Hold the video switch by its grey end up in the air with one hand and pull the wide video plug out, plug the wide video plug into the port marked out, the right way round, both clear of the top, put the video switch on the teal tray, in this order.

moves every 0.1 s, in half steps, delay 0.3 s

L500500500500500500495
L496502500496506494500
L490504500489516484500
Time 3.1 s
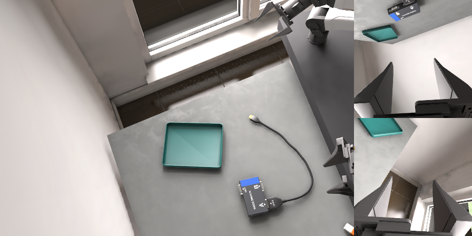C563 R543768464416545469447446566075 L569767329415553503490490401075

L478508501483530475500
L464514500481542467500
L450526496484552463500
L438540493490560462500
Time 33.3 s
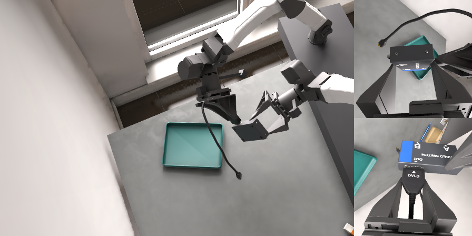C563 R512775383516540410556421475038 L527776373420553471441443557064

hold
R502494506
R509494532498500500500
R515492559 L492496498502498504500
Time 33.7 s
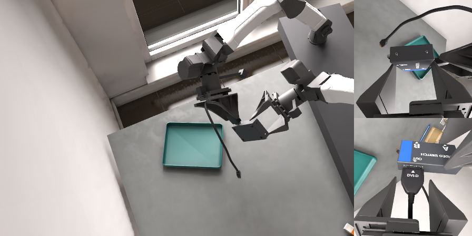C563 R512775383517540410556421475060 L527776373420553471441443557064

R509488572498502500500 L470510499524490499500
R501484570498504500500 L444522498548480496500
R491480566496508502500 L428524495564472493500
R485478565496510502500 L426520495568470491500
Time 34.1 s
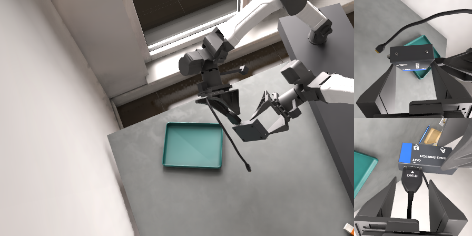C563 R513774390516540410556421475060 L526778373421555472440443557064

R484478555496510502500 L426514499570470493500
R488482541498510502500 L428512505572468495500
R491490524500508502500 L430514511572468495500
R494496510502508502500 L431518515570468495500
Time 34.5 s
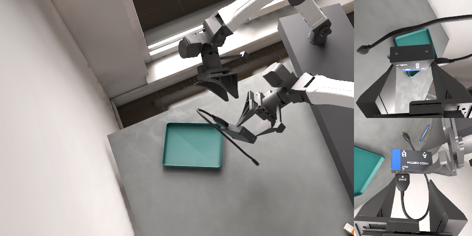C563 R511771402511539409555421473060 L515784373430570486428433521064

R500500498 L431520521572470493500
R506504492504504500500 L431520521572470493500
R508506490 L431520519572472491500
R508510490504502498500 L432520511572474487500
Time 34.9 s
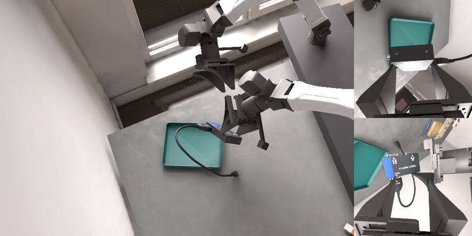C563 R510770406506540408554422470060 L504788375437577506424440476064

R506512494504502496500 L438520505569478485500
R504514498502502494500 L444522496565480483500
R502510504500502494500 L448526490557484486500
R502508508498502494500 L454530490550488488500
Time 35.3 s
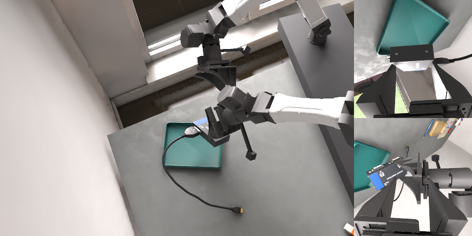C563 R511771404506541409553421468060 L494795378444577531425469441064

R502500508498502496500 L462532496536492494500
R500496508 L468530503522496499500
R500494504498502500500 L476516507
L480500507506500508500
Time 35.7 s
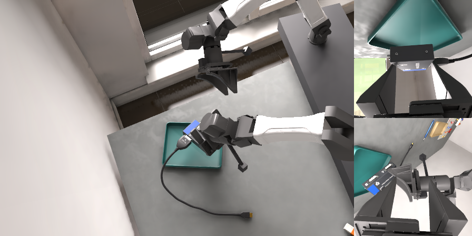C563 R512773405506541409550420467060 L488802376450571550430502428064

hold
hold
hold
L478506505502500508500
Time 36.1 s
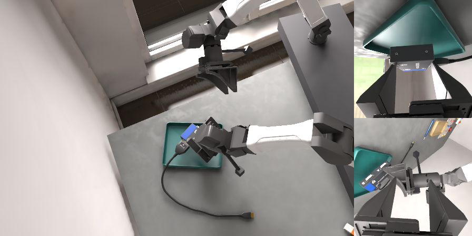C563 R512773406505541409549420467060 L486807376451569553432507427064

L472522505502498508500
L474532505
L480530503
L484522505502500508500
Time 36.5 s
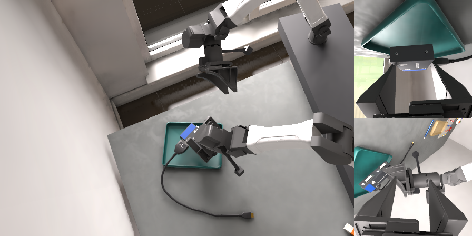C563 R512773406505541409549420466060 L485809376450569553432507427064

L486516503
L488506501
hold
L494500502
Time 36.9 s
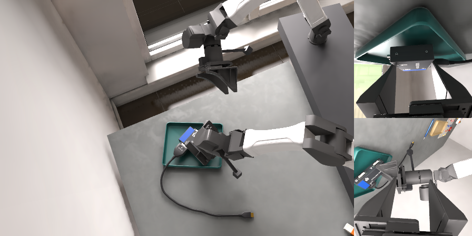C563 R512773406505541409549420466060 L484815376450569552433507426064

hold
L496500502500500502511
L502502506500502500500
L506506506500502496500
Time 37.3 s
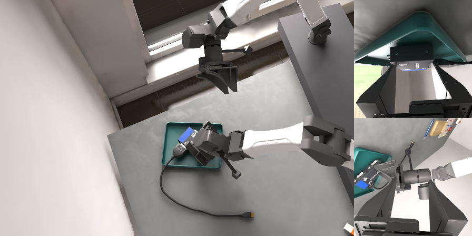C563 R512773406505541409549420466060 L483816376449568553433506426064

L508508504498502496500
L506500502
L508476492500500500500
L513446481502500502500
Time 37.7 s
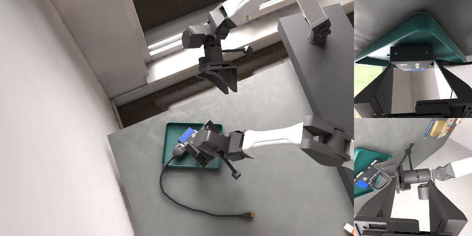C563 R512773406505541409549420466060 L484817377450569553432507427075

L527418473
L534408463
L540412458
L538422462
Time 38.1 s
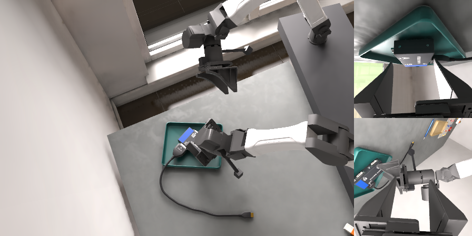C563 R512773406505541409549420466060 L485811375449568553432506427075

L533436469
L525450475
L515470485
L510484494
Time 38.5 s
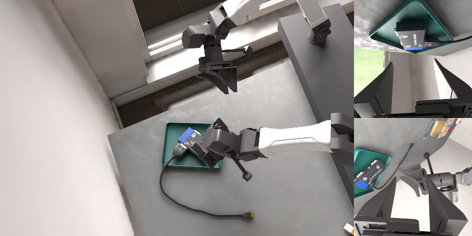C563 R512773406505541409549420466060 L492794367449568553432506427075

hold
hold
hold
hold
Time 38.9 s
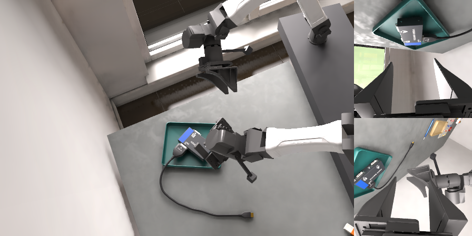C563 R512773406505541409549420466060 L494790365449568553432506427075

hold
hold
hold
hold
